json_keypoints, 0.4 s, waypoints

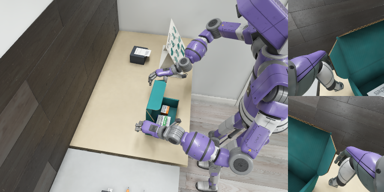R 523 -126 119, 35 29 -89, 92 6 38, 51, tips 14 14 125, 21 80 125, 4 80 125, -13 80 122. L 533 196 114, 31 -33 -89, -92 11 -37, 51, tips 15 -14 125, 21 -79 125, 4 -79 125, -13 -80 122. Base. Camera 443 848 1147, 10 -64 -76, -99 -17 1
{"right": {"points": [480.5, -160.0, 225.8, 490.0, -127.7, 105.2, 555.6, -123.3, 132.6], "thumb": [14.1, 13.5, 125.0], "index": [21.0, 79.8, 125.4], "middle": [3.6, 79.8, 125.0], "ring": [-12.9, 80.1, 121.8]}, "left": {"points": [495.3, 236.1, 221.0, 500.0, 200.4, 101.2, 565.4, 192.3, 127.1], "thumb": [15.4, -13.6, 124.8], "index": [20.8, -79.2, 125.3], "middle": [4.3, -79.4, 125.2], "ring": [-12.8, -80.3, 121.9]}, "base": [0.0, 0.0, 0.000]}

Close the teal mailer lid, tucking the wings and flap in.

{"right": {"points": [482.8, -150.2, 280.2, 518.9, -139.9, 160.9, 577.3, -133.6, 199.9], "thumb": [14.7, 13.5, 124.0], "index": [21.1, 79.2, 124.8], "middle": [3.7, 79.3, 124.9], "ring": [-12.8, 80.2, 121.9]}, "left": {"points": [499.5, 253.2, 260.8, 524.3, 231.3, 140.2, 584.8, 221.5, 175.0], "thumb": [15.3, -13.8, 124.2], "index": [20.9, -79.1, 125.3], "ring": [-12.8, -80.4, 122.0]}, "base": [0.5, 0.2, 0.000]}
